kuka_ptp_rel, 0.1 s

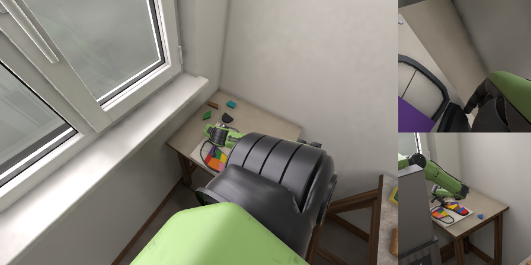R joints -26 44 106 -54 17, 339 -458 35, -10 -52 -85, 99 0 -11, 34, tips 13 13 124, 15 81 125, 6 43 71, -10 41 62. Torso joints 801. Base. Head -49 56. Camera 97 -54 745, 37 -43 -82, -75 -66 0

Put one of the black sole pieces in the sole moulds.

GRIP(37.3)
SET_thumb({thumb_x 1.5, thumb_y 0.2, thumb_z 0.6})
SET_middle({middle_x 0.0, middle_y -0.1, middle_z 1.1})
SET_ring({ring_x 0.0, ring_y 0.1, ring_z 1.6})
